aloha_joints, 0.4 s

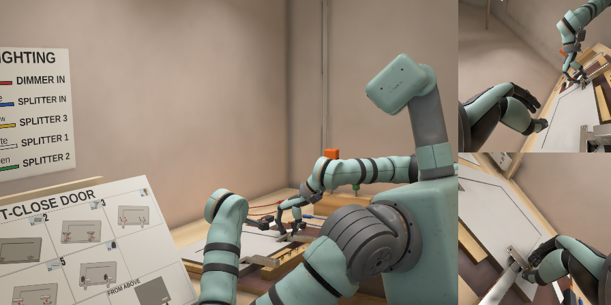R joints 85 60 -62 116 78 -85 86, 556 -107 55, 7 2 -100, 95 29 7, 16, tips 13 25 105, 17 54 105, 3 54 106. L joints 38 38 0 132 76 -78 28, 514 130 135, 45 -41 -79, -58 54 -61, 22, tips 13 -22 104, 18 -56 105, 4 -57 106. Torso joints 163. Base. Camera -410 971 490, 74 -66 -15, -67 -74 -2
[0.666, 0.656, 0.000, 2.299, 1.331, -1.360, 0.495, 0.27, 0.013, -0.022, 0.104, 0.018, -0.056, 0.105, 0.004, -0.057, 0.106, 1.478, 1.054, -1.087, 2.027, 1.366, -1.477, 1.500, 0.20, 0.013, 0.025, 0.105, 0.017, 0.054, 0.105, 0.003, 0.054, 0.106, 0.163, 0.000, 0.000, 0.000]

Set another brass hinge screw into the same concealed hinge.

[0.666, 0.656, 0.000, 2.299, 1.332, -1.360, 0.495, 0.27, 0.013, -0.022, 0.105, 0.018, -0.056, 0.105, 0.004, -0.057, 0.106, 1.528, 1.067, -1.058, 2.067, 1.470, -1.479, 1.425, 0.20, 0.013, 0.025, 0.105, 0.017, 0.054, 0.105, 0.003, 0.054, 0.106, 0.163, 0.000, 0.000, 0.000]
